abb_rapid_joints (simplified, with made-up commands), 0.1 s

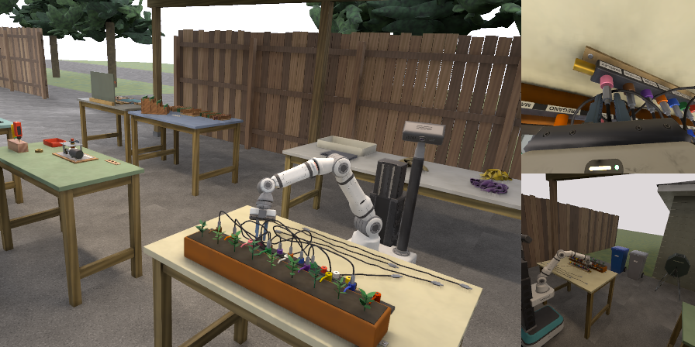R joints 26 30 77 32 60 -74, 693 -201 75, 43 29 -85, -56 83 0, 21. Torso joints 307. Base. Camera 1868 740 816, -74 -61 -29, -65 76 6
MoveAbsJ [26.3,30.3,77.4,31.5,59.6,-73.6], v10, fine, tool0;
g_MoveTo 20.6;
Set_torso [306.6];
Set_base [0.0,0.0,0.0];

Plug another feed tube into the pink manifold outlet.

MoveAbsJ [23.9,32.0,70.5,20.1,66.6,-64.3], v500, fine, tool0;
